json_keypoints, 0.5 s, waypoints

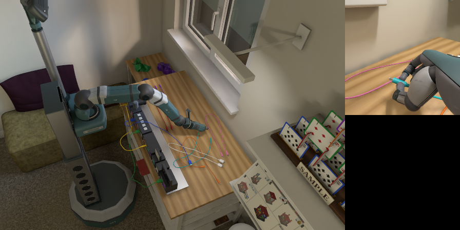R 790 -155 841, 57 37 -73, 55 -83 2, 0, tips 18 34 107, 19 53 109, 6 45 63. Base. Camera 48 -1168 2351, 29 60 -75, 92 -40 4
{"arm": {"points": [720.6, -198.5, 929.3, 783.9, -146.1, 841.3, 795.2, -163.1, 841.6], "thumb": [18.0, 33.7, 106.7], "index": [19.1, 53.4, 108.9], "middle": [6.4, 44.9, 62.7]}, "base": [0.0, 0.0, 0.000]}

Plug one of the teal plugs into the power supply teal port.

{"arm": {"points": [695.5, -99.6, 1066.3, 772.9, -34.2, 1001.3, 785.0, -50.1, 1002.6], "thumb": [18.7, 45.1, 99.6], "index": [22.1, 37.4, 96.9], "middle": [6.3, 45.0, 62.6]}, "base": [0.1, 0.0, 0.000]}
